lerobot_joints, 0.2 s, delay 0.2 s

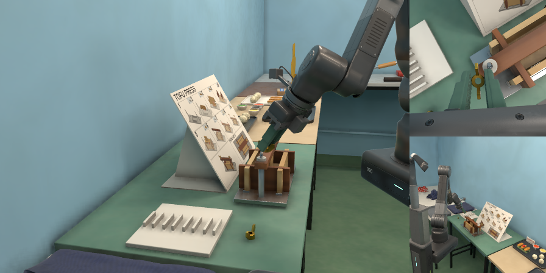R joints -22 32 116 -63 36 -49, 514 30 158, 39 -40 -83, -80 -59 -9, 17. Torso joints 491. Base. Camera 826 928 438, -18 -95 -26, -98 19 -3
{"j1.pos": -22.5, "j2.pos": 31.7, "j3.pos": 115.9, "j4.pos": -62.8, "j5.pos": 35.7, "j6.pos": -48.6, "grip.pos": 15, "t1.pos": 490.7, "forward.pos": 0.0, "left.pos": 0.0, "turn_left.pos": 0.0}

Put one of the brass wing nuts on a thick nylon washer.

{"j1.pos": -13.6, "j2.pos": 26.1, "j3.pos": 117.9, "j4.pos": -53.5, "j5.pos": 41.1, "j6.pos": -52.7, "grip.pos": 0, "t1.pos": 490.7, "forward.pos": 0.0, "left.pos": 0.0, "turn_left.pos": 0.0}
